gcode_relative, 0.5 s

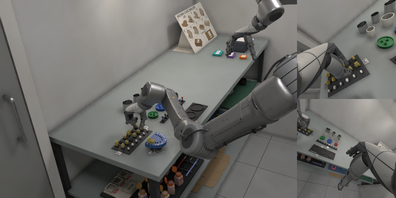R 515 -250 308, 0 0 -100, 100 0 0, 104, tips 9 -10 133, 25 112 135, 7 113 135, -11 113 131. L 778 155 46, 0 0 -100, -98 -20 0, 6, tips 16 -35 134, 17 -66 135, 7 -47 80, -11 -43 71. Base. Camera -137 938 843, 64 -60 -48, -72 -69 -8

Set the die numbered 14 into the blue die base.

T2 G91 G1 X0.1 Y-0.3 Z-16.2 A0.1 B0.1 C1.5 S6.2
